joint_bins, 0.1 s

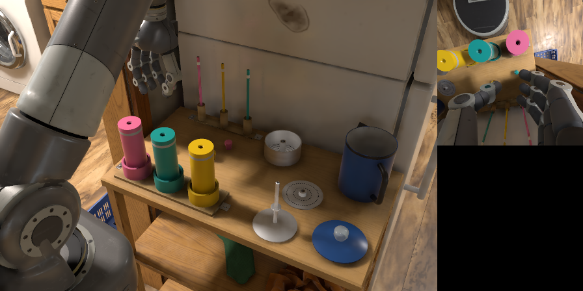R joints 3 43 43 88 -51 76 -55, 584 270 243, -7 -1 -100, 15 99 -2, 35, tips 0 -29 176, 30 26 178, 0 29 178, -30 26 178. Torso joints 851. Base. Camera -95 -447 823, 61 48 -62, 60 -80 -3

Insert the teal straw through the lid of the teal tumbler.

134 128 130 128 127 121 116 44 128 130 128 128 127 128 128 130 128 128 128 128 128 128 128 128
